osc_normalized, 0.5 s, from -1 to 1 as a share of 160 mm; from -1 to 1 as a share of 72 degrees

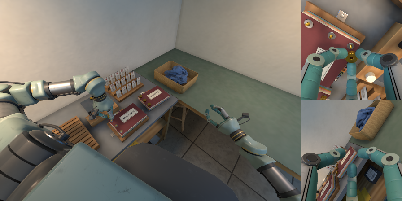R 587 -79 141, 64 77 -2, 6 -8 -99, 26, tips 0 -21 146, 18 10 146, -18 11 146. L 308 413 107, 0 1 -100, -70 72 0, 18, tips 0 16 146, 15 -8 146, -15 -9 146. Base. Head 28 48. Camera 94 38 646, 59 31 -75, 46 -89 0

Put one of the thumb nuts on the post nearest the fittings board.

[0.000, 0.000, 0.000, 0.000, 0.000, 0.000, 0.63, 0.000, 0.000, 0.000, 0.000, 0.000, 0.000, 0.000, 0.000, 0.000, -0.001, 0.001, -0.012, 0.000, 0.000, 0.000, 0.95, 0.000, 0.000, 0.000, 0.000, 0.000, 0.000, 0.000, 0.000, 0.000, 0.000, 0.000, 0.000, 0.000, 0.000]
